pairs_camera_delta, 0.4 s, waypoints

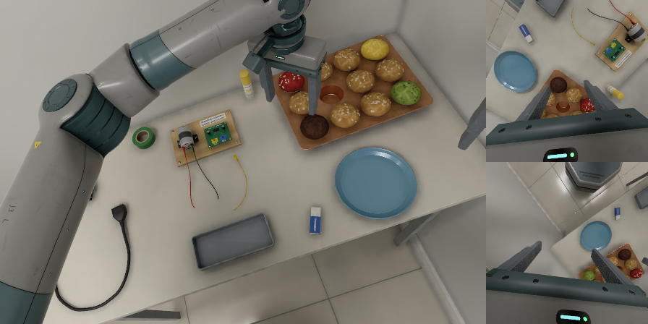R 385 -9 443, 20 43 88, -86 -36 37, 128. L 102 -130 685, 19 44 88, -87 -35 36, 87. Camera 733, -20 -43 -88

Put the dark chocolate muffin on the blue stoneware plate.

R: position x=+1 y=+0 z=+0 rotation rx=+0.1 ry=+0.0 rz=+0.0 | L: position x=+63 y=+19 z=+58 rotation rx=+0.4 ry=+0.0 rz=-0.5
